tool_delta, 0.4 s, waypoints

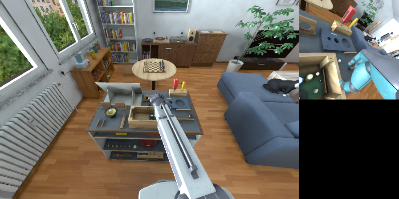R 132 715 616, 6 100 -8, 77 0 64, 31, tips 15 14 122, 15 82 123, 7 37 87, -9 31 78, -18 32 70. Base. Camera 879, 0 69 73, 100 0 0

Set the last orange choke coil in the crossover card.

R434626530498484489501t500500500i500500500m500500500r500500500l500500501 B500500500
